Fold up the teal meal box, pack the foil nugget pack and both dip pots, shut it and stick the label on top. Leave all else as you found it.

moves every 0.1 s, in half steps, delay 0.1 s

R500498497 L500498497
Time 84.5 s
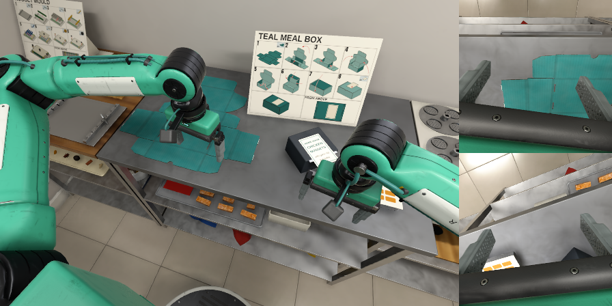C554 R548625300499600500412499548110e616583236 L475614335501600501412500548110e384573349

B501503505
B504512518
B508525535
B512536551
B514544562
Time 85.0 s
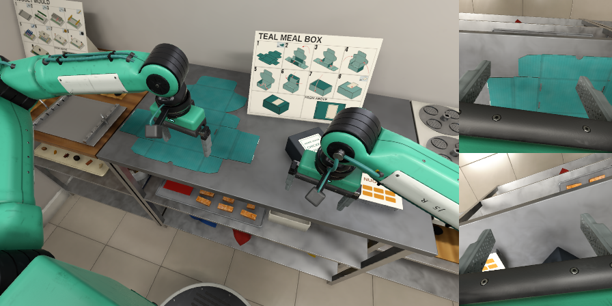C554 R534625314499600500408499539110e606583258 L458614342500600501408500540110e364573348

B514546566
B513545565
L504494490 B512541560
R503498494 B510533547
B507521531
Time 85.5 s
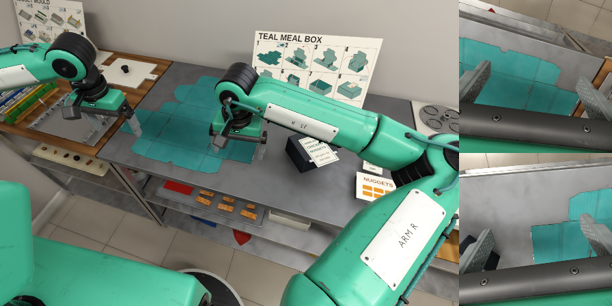C554 R492625342500600500402500519110e576583303 L411614354501600501402501519110e321572339

hold
hold
hold
hold
hold
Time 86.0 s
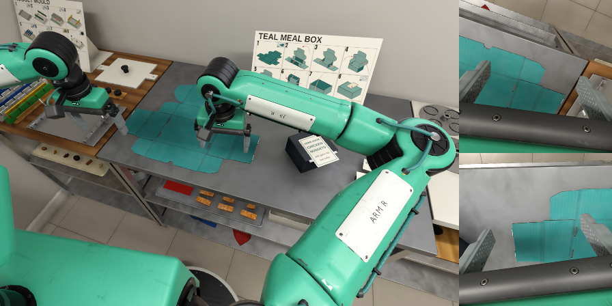C554 R489625344499600500401499516110e572583307 L408614354500600501401500517110e316572338

hold
hold
hold
hold
L501500501501500499500
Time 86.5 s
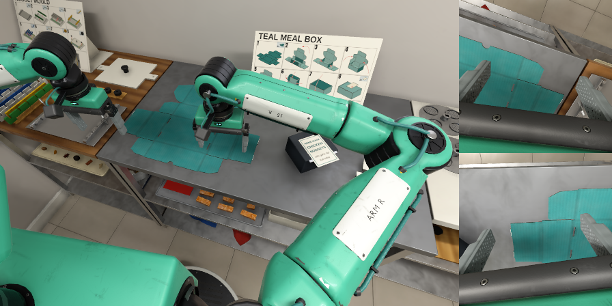C554 R488625345499600500401499516110e572583307 L407614355500600501401500517110e316573338

L507502507504502496500
L513504515507506493500
L521504524510510490500
L529506534515514487500e504504504
L537508542520516486500e506502506
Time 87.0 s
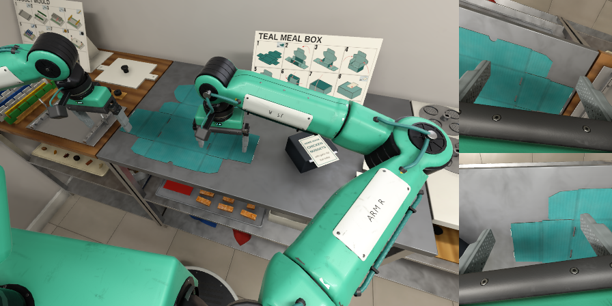C554 R488625345499600500401499516110e572583307 L411615360508599508403506523110e317574338

L541506552525520483500e506506506
L547500563530526479500e503516506
L551496573537530477500e503516506
L554490579542532477500e503516506
L556482583548536480500e503516506
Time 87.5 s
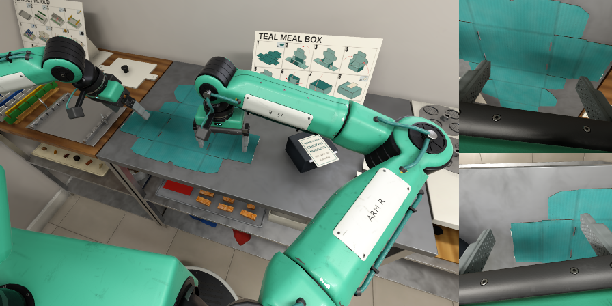C554 R488625345499600500401499516110e572583307 L422616376527592528412512545110e318576339

L557472587556540483500e504520507
L557464587564544484500e503520506
L556456583571546488500
L554450576576548494500
L554442565583552498500
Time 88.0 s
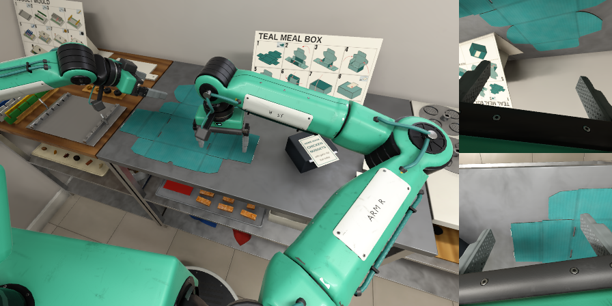C554 R488625345499600500401499516110e572583307 L439606400556560557440482578110e319581341

L551440551589552501500
L550442535595552506500
L547448515600552512500
L544456495603552515500
L541466476606552518500
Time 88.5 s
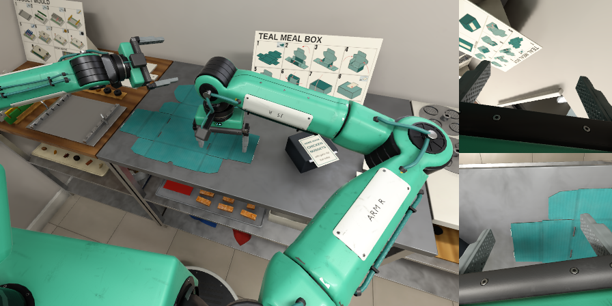C554 R488625345499600500401499516110e572583307 L451593408582515556479418553110e320588343

L538470453606552518500
L539472423603556515500
L539472398596560513500e510504507
Re497504503 L534484380585562516500e513494507
L525504373577564522500e516490510
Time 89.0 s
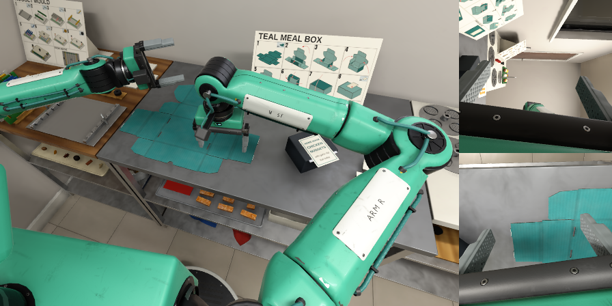C554 R488625345499600500401499516110e572583307 L461587391599496516499403478110e321591343

L510526375571564528500e514482508
L494550390567562532500e514482508
L478568408562558536500e514486508
L463578430560554542500e514486508
L447584451555550546500e513486507
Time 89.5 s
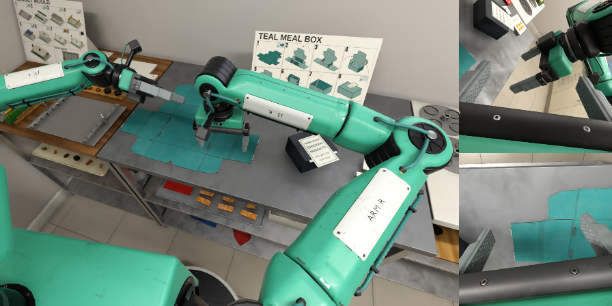C554 R488625345499600500401499516110e572583307 L460599363590529469495434425110e324587345

L439582474553544549500e511480506
L433576493550538549500e511482506
L428568508546532551500e516482507
L425556522541526549500e511488506
L425542530537522548500e511488506
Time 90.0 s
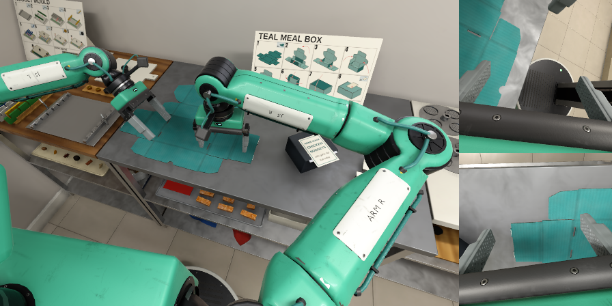C554 R488625345499600500401499516110e572583307 L443619360554577467486470406110e326583346

L428532536534518545500e510484504
L432520537531514542500e510486504
L438510537527510538500e510488504
L447502534524506532500e510490504
L454500530520504528500e510492504
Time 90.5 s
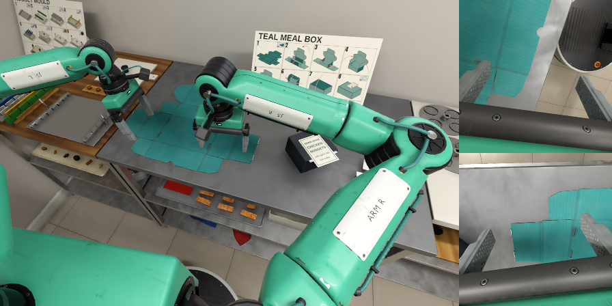C554 R488625345499600500401499516110e572583307 L425626370518598487480491402110e327579346

L463496523517504523500e510494504
L470494519513502518500e510496504
L479494513510500513500
L487496507506500508500
hold
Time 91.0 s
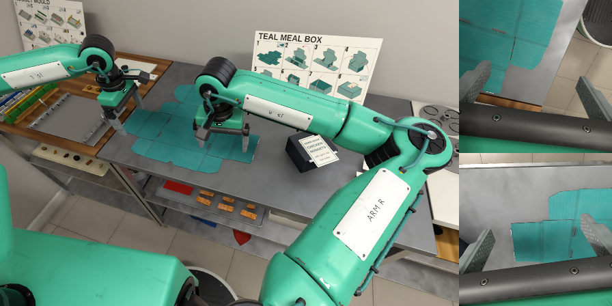C554 R488625345499600500401499516110e572583307 L417626376500600499479500402110e328577347

hold
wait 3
L499496496
hold
L499498496
hold
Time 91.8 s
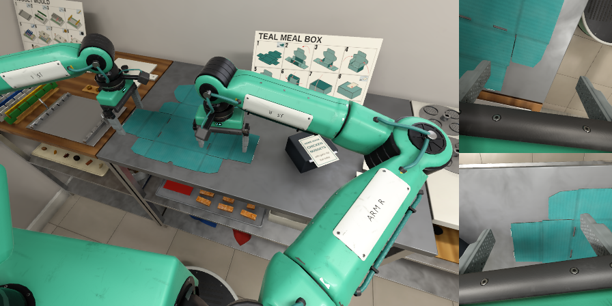C554 R488625345499600500401499516110e572583307 L416626376500600500479500402110e328577347

hold
R483510537493504501500 L521520490501500499460
R467520577486506503500 L542542483501500499460
R460528598482508504500 L552556481500500500460
R460528598482508504500 L552556481500500500460
R461526594482508504500 L554554477500500500460
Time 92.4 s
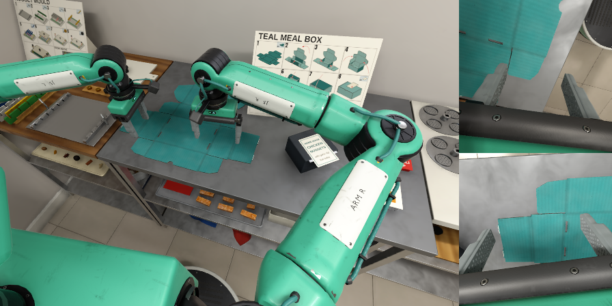C554 R481630361497599489402499521110e560587319 L425635373500600500479500402058e336581351

R460524592483506506500 L549548478501500499460
R460524595484508504500 L531528486501500499471
R460526595484508504500 L511510494
R460524595484508504500
R461524591484508504500
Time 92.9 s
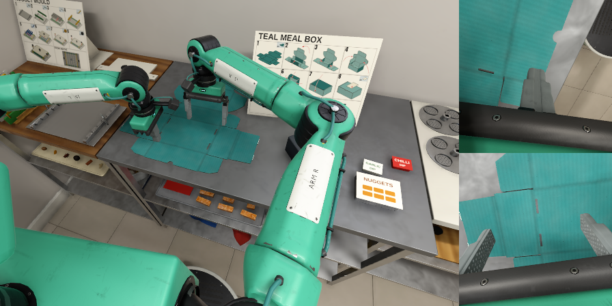C554 R471636386491596473404499528110e535592332 L433643370500600500479500402000e341585353

R468520575486506503500
R476516558490504501500
R481512548493504501500
R483510540493504501500
R489504523
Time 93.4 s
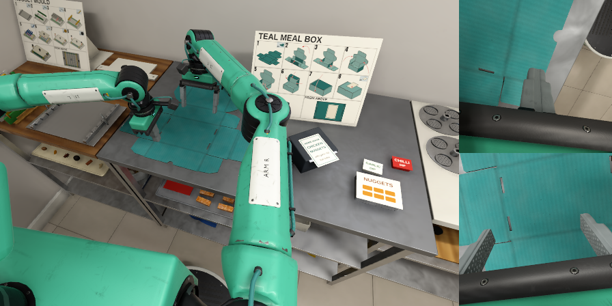C554 R463641404487592462405500532110e505593339 L433643370501600500479500402000e341585353

hold
hold
hold
hold
hold
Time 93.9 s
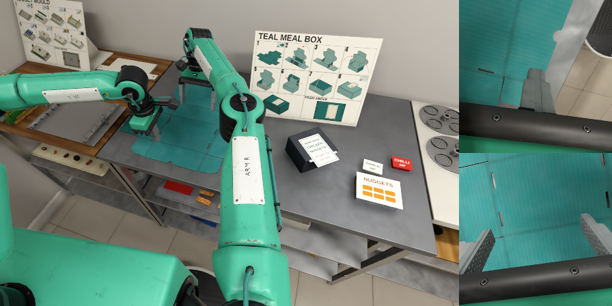C554 R462642406487591462406500533110e501593339 L433643370501600500479500402000e341585353

R501498493
R501496490
hold
hold
hold
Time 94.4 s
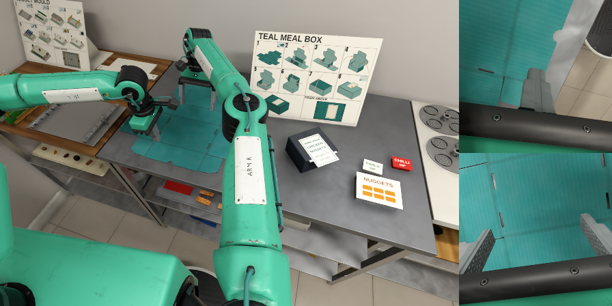C554 R462642406487591462406500533110e503593339 L433643370501600500479500402000e341585353

R496526490 L496524479
R491554483 L490552459
R491568480500498500500 L488564449500498500500
R493566482 L488562452
R494560486 L493560465
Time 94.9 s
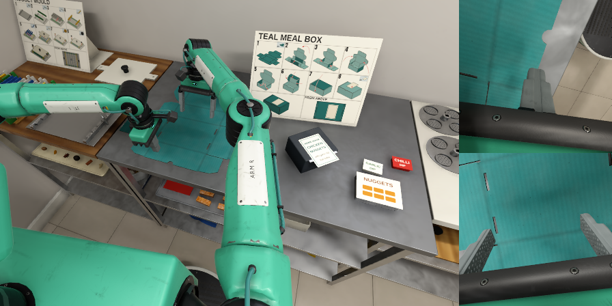C554 R460652403487591461405500532110e506600338 L431653363501600500480500402000e338591353

R499554493 L496554479e503526500
R501542496 L499542490e507518501
R501532496 L501528496
R501516496 L500514497
hold
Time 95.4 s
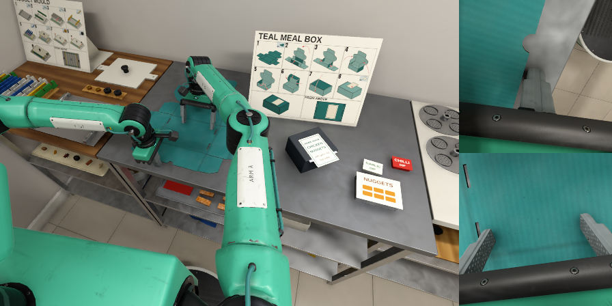C554 R460663403486591462405499532109e505604338 L430664359501600500480501402000e338595353

L500506497499500501500
hold
hold
R501514496 L501504499
L501500501
R501516496 L504500510
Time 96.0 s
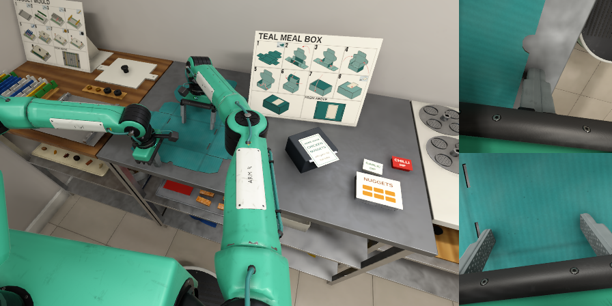C554 R460663403486591462405499532109e504604338 L430664359500600501480501402000e338595353

L506500517
L507500513
hold
L504496507
L504494507501500496500
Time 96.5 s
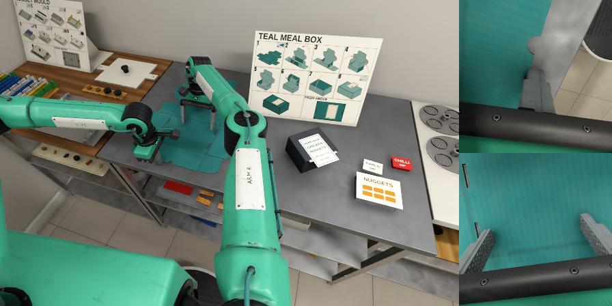C554 R460663403486591462405499532109e503605338 L430664360500600499480499402000e339595353

L504490507498500479500
L506490506493500459500
L506490506491498449500
L506488506494500449500
L507488507503508460500
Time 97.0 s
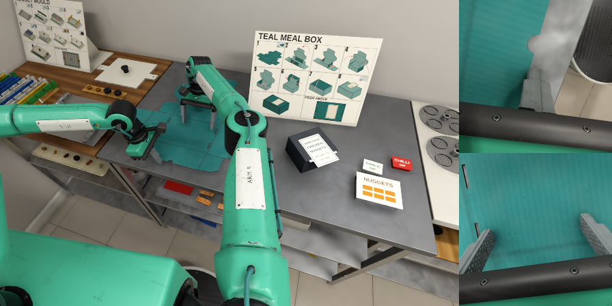C554 R460663403486592462405499532110e504604338 L431663361531595493479500402000e324602345

L506488508513514476500
L506488508518518484500
L506488508520516486500
L506480508514510489500
L507470507
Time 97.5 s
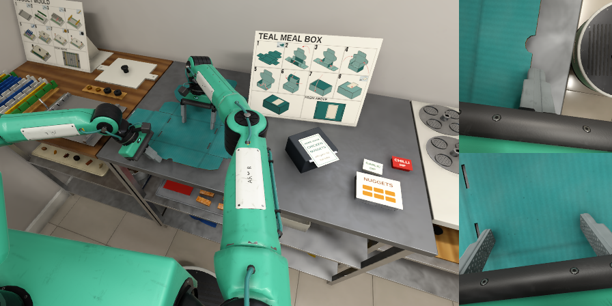C554 R460663403486592462405499532110e504604338 L431661362544590498468514406000e318604340

L509466511e506482506
L509468517
L511470523
L513470530504498501500
L516470538507490513500
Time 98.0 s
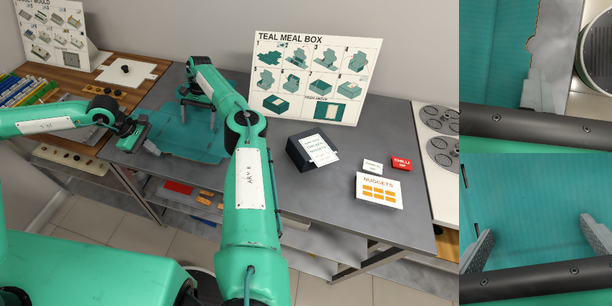C554 R460663403486592463405499532110e504604338 L432653365544590499468515407000e319600341

L520472545511484523500
L529478554511488523500
L534488556509494517500
L533496555
L529496545500500503500
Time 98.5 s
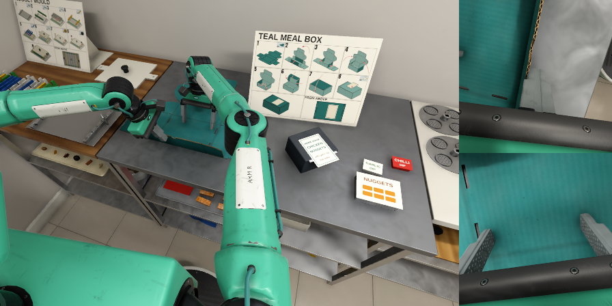C554 R460663403486592462405499533110e504604338 L438648378530595508473517405000e332594350

L519470518486504494500
L511444491474506489500e507486504
R500516492499498499500 L503450486480506492500e500486500
hold
hold
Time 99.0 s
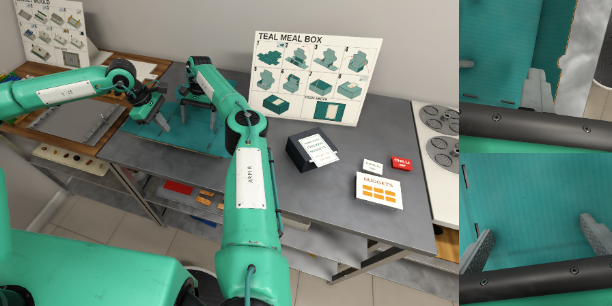C554 R460663403486592462405499533110e504604338 L441640378534594494469505405000e334592351

hold
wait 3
L501500501
hold
hold
hold
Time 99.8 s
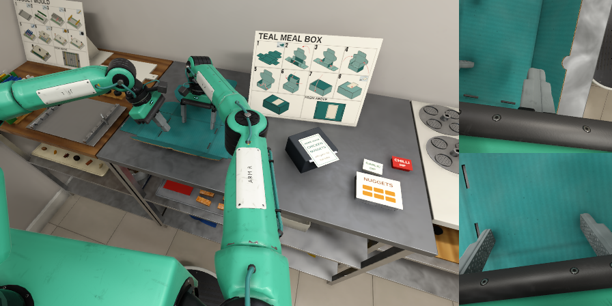C554 R460663403486592462405499533110e504604338 L441641379534594494469505405000e334592351

L503500497497500500540
L506500494496500501540
L507502493494502503540
L506502494494502503540
L503510497496500501540
L501522499499500501540
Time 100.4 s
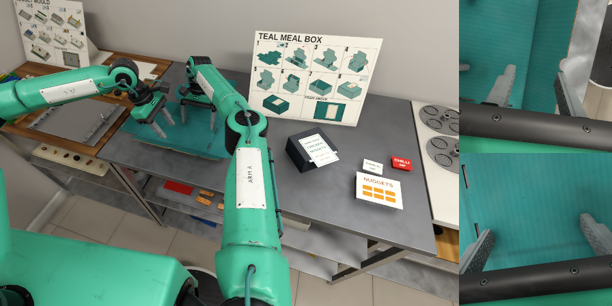C554 R460663403486592462405499532110e504604338 L442641378533594490469501405070e336593352

L503548500
L503570503
L503576506
L503566506
L503540503501500499500
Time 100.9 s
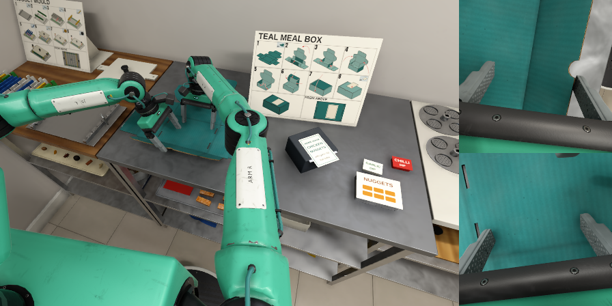C554 R460663403486592462405499532110e504604338 L442656379532594490468500405101e337601352

hold
hold
hold
hold
L500500500500500500460
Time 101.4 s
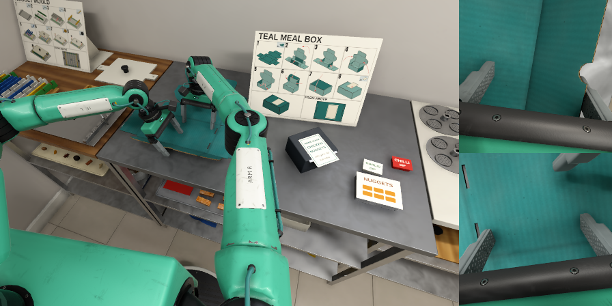C554 R460663403486592462405499532110e504604338 L442659379533594490468501405101e337602352

L500500500500500500460
L501502501500500500460
L503504503500500500460
L501500501500500500460
L501500501500500500473
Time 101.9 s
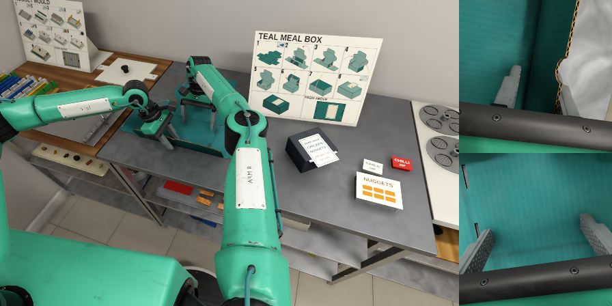C554 R460663403486592462405499532110e504604338 L442660379533594490468501405027e337602352

hold
hold
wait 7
L501506496
L501514496
hold
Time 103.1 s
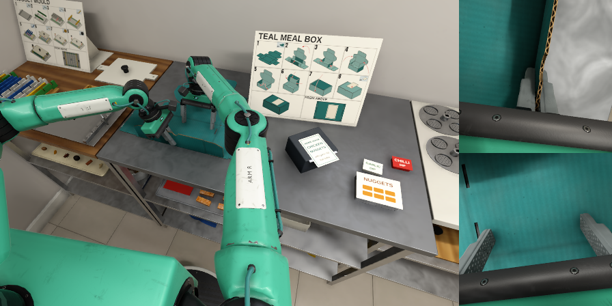C554 R460663403486592462405499532110e504604338 L442660380533594491469502405003e337602352

hold
R520490491510500507460 L499512496
R541466490521500515460 L499508496
R558444484523512520460 L501506496
R555436473519532518460e647486459
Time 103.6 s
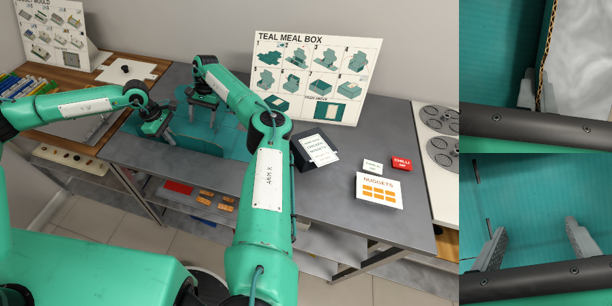C554 R466657401478594473407488534066e525603335 L442660380533594490468501405003e337602352

R555440450510548515460e650488445 L501506479500496500500
R555446419502556516460 L505506452499492501500
R553454395496560516474 L507506428499488501500e490498496
R553458386494562514500 L509506419499488501500
R549470382492560514500 L508506421499488501500
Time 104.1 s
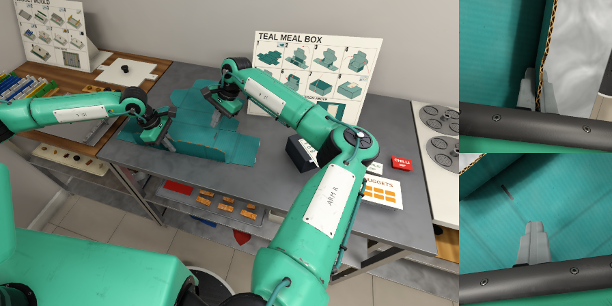C554 R480645381458590493436476573000e564601315 L444660368534594494476502403003e335601350

R542484381486558514500 L507506422497488503500
R533496384476556516500 L504510439496490501500
R523500388469558517500 L503516466
R512506397465558519500 L500518486
R499512407466558520500e545506418 L500520492
